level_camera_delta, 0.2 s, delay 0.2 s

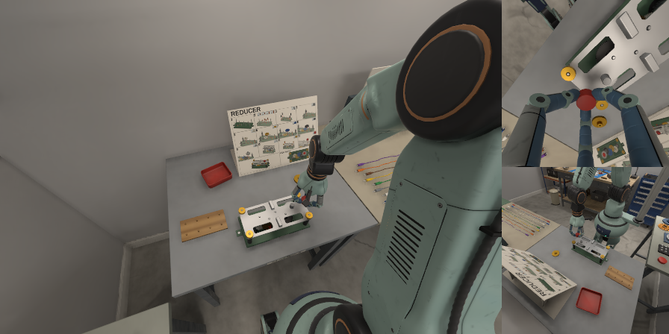R 196 598 361, 0 100 0, -56 0 83, 22, tips 0 -18 145, 16 10 146, -16 10 146. Base. Camera 715, 0 76 65, 100 0 0

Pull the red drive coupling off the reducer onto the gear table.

R562536475500587499498t500526484i463480470m537481470 B500500500
